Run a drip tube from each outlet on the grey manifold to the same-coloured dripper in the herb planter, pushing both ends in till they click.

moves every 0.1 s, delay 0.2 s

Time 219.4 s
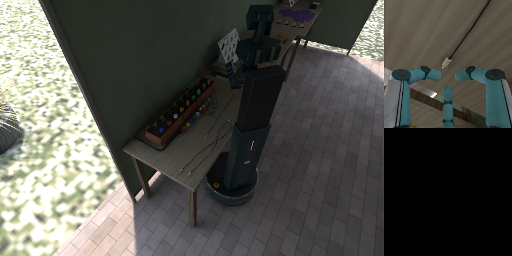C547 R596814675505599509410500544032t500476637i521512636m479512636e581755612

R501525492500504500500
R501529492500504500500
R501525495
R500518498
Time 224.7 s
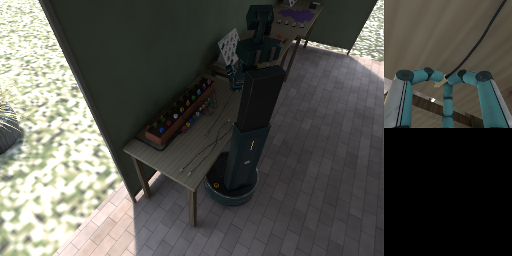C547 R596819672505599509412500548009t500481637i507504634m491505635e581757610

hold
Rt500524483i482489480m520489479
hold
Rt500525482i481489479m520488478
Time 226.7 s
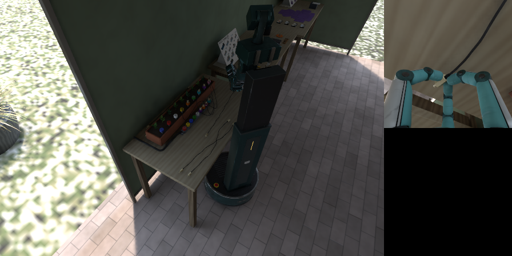C547 R596819672505599509412500548008t500480638i506504635m492505635e581757610

hold
R501499500
R502496498504502503500
R503493495508505508500
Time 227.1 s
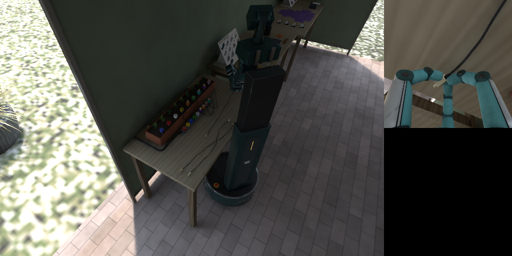C547 R596819672505599509412500548008t500480638i506504635m492505635e581757610

R502491489512508513500
R499488484516508517500
R491484479518506519500
R482478476518504521500t500524483i484491483m517490483
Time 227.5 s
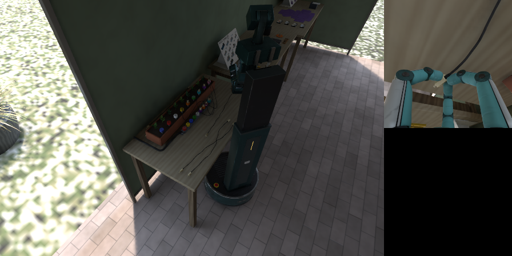C547 R596816670493597522418482554008t500480638i506504635m492505635e584761603

R472471474517500522500t500526481i482490480m519489480
R465467473517497522500t500528478i480488477m521488476
R460466472515494520500t500529477i479488475m522487475
R458467472513492518500
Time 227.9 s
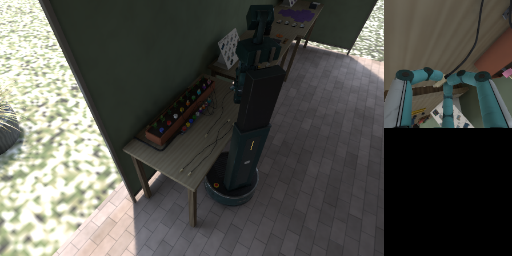C547 R587806661467582546430446547007t500480638i506504635m492505635e586769582

R457468473511489517500i480488476
R456469473510488517500
R456470472508487516500
R456471471507486515500
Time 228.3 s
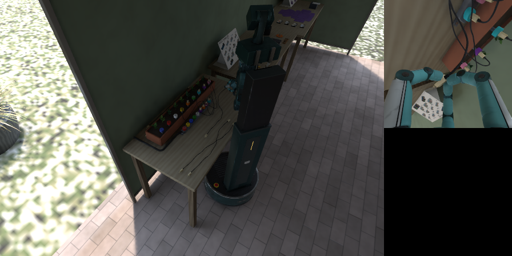C547 R568791649443561554443422527007t500480639i506503634m492504635e584771565

R456472470506485515500
R456473469505485515500
R457475468504485515500
R458476466503484516500
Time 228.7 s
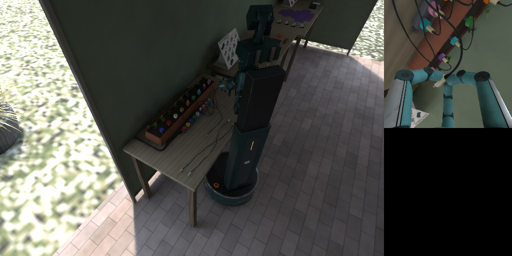C547 R549778637421542546458410509007t500480639i506503634m492504635e583771555

R458477464501483516500
R459477463500482516500
R459479462498482516500
R460481461496482516500t500529476m521487476
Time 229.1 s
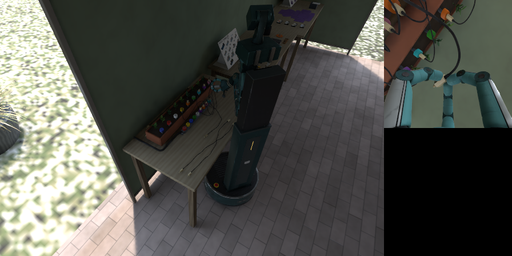C547 R530767621406521527478403498007t500480639i506503634m492504635e584770548

R460484459494482517500
R460486458491483517500
R459490457486484516500
R457495457482484514500
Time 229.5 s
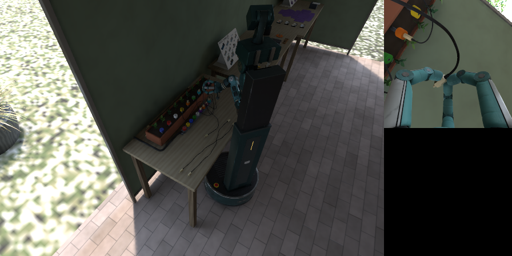C547 R513759604400498502502400502007t500480639i506503634m492504635e588769546

R456502458478486511500
R455508459475489507500
R455516461473493502500
R456523463472496497500t500529475i481488477m521487477
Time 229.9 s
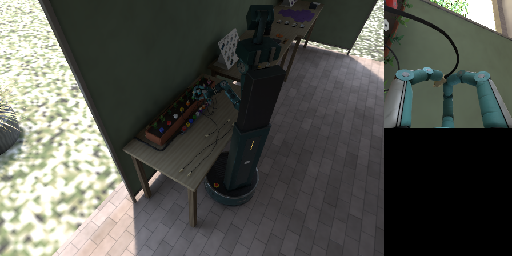C547 R495756585404477485518406531007t500480639i506503634m492504635e594769549

R459530465472500493500
R463533468473503491500
R469535474474507490500
R473535480475509489500
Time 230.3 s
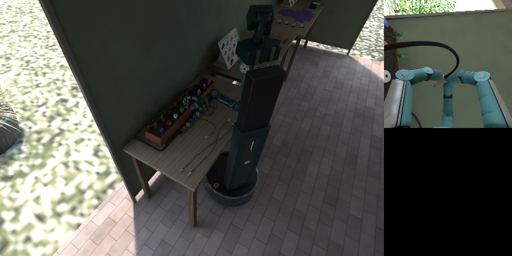C547 R478766571404475492514426565007t500480639i506503634m492504635e595770556

R479533487475511490500i481488477m520487477
R483529494476513491500i481488477m520487477
R486524504478515493500i481488477m520487477
R487519512481515496500i481488477m520487477
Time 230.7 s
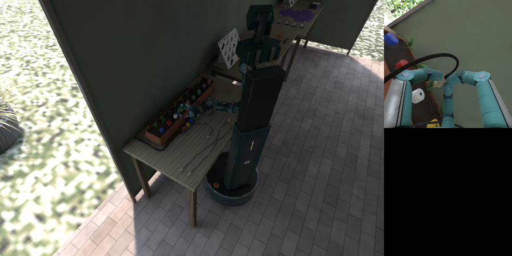C547 R467779564401489513517453586007t500480638i506503634m492504635e592770561

R486515517486512498500t500529478i479488475m522487474
R485511518491507500500
R490506512
R497502505499501500500t500529478i480489477m521488476
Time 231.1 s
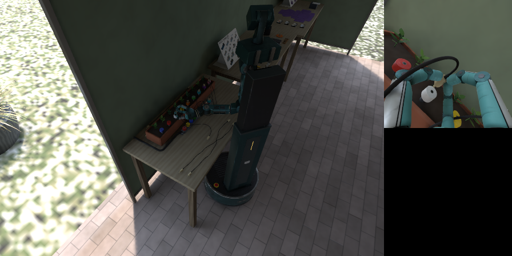C547 R462787570406499533532474591007t500480639i506503634m492504635e588771562

Rt500526482i484491482m518490481
Rt500524484i485491485m516491484
hold
Ri485491484
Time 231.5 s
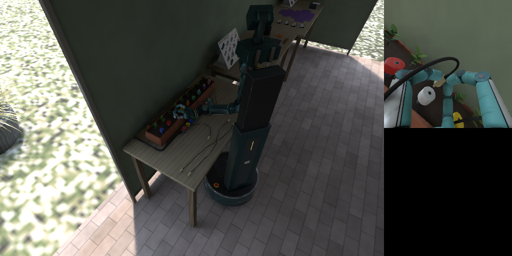C547 R460788572406499534534476591007t500480639i506503634m492504635e585771562

hold
hold
hold
hold
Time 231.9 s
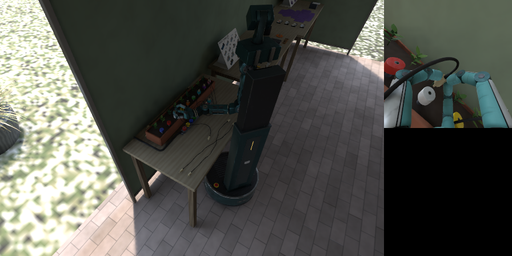C547 R460788572406499534533476591007t500480639i506503635m492504635e585771562

hold
R501505500504500498500
R502509500507500497500
R502510500506500497500
R501508500
R501507500
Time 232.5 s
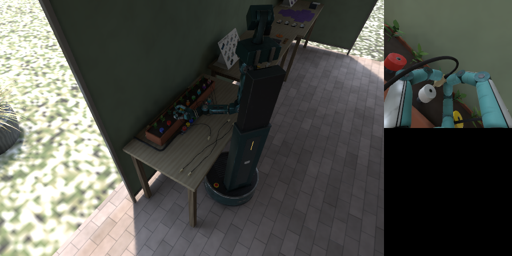C547 R461790572406500534533470590007t500480639i506503635m492504635e585771562

R500507500
R500508501t500526482i484491483m517490482
R500511501t500528480i482489480m520489479
R500514500t500529478i479488476m522488476
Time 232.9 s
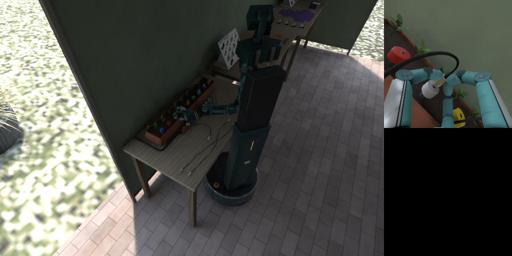C547 R461792572406500534533468589007t500480639i506503635m492504635e585771563

R499516500t500530477i479488475m522487474
R500517500
R501517500i478487474
R500514500
